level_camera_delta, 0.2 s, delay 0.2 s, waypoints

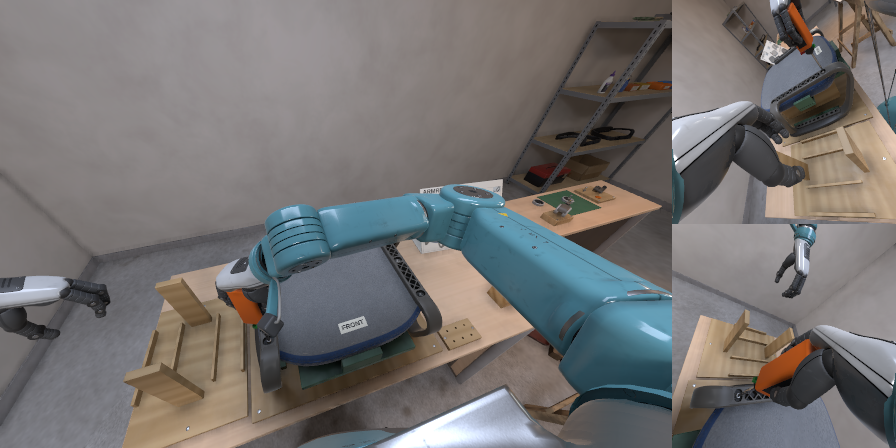R -156 385 211, -3 100 2, -95 -3 30, 36, tips 8 23 123, 22 71 125, 5 75 125. L -475 402 190, 0 100 0, -76 0 -65, 50, tips 15 -14 124, 21 -79 125, 4 -79 125. Base. Head -17 41. Camera 788, 0 66 75, 100 0 0

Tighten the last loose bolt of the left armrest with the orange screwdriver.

R502491500499500499486t509532489i499481494m500489496 L499500501500500500501t500500500i500501500m500501500 B500500500 E495496
